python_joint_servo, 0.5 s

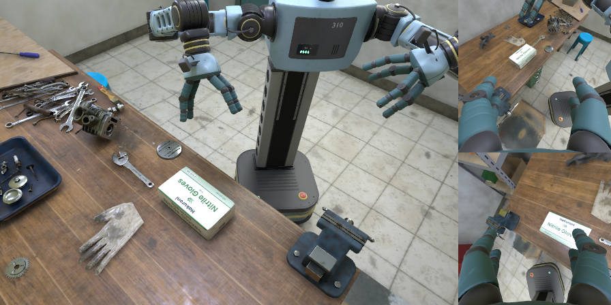R joints 4 87 25 116 -85 81 -43, 473 -371 1131, 56 18 -81, -23 -90 -37, 112, tips 19 -66 131, 19 66 131, -19 66 131, -19 -66 131. L joints 88 27 -51 80 -65 91 -126, 488 13 1205, -11 -75 -66, -99 12 3, 112, tips 19 66 131, 19 -66 131, -19 -66 131, -19 66 131. Torso joints 676. Camera 1046 -377 1617, -67 7 -74, 6 100 3
right.servo_j([0.078, 1.522, 0.434, 2.019, -1.483, 1.422, -0.756])
right.gripper.move(0.112)
right.move_thumb(0.019, -0.066, 0.131)
right.move_index(0.019, 0.066, 0.131)
right.move_middle(-0.019, 0.066, 0.131)
right.move_ring(-0.019, -0.066, 0.131)
left.servo_j([1.533, 0.479, -0.887, 1.389, -1.134, 1.580, -2.195])
left.gripper.move(0.112)
left.move_thumb(0.019, 0.066, 0.131)
left.move_index(0.019, -0.066, 0.131)
left.move_middle(-0.019, -0.066, 0.131)
left.move_ring(-0.019, 0.066, 0.131)
torso.move(0.676)

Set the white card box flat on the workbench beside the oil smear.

right.servo_j([-0.528, 1.328, 1.051, 1.888, -1.575, 1.435, -0.741])
left.servo_j([1.529, 0.480, -0.887, 1.390, -1.135, 1.579, -2.197])
torso.move(0.677)
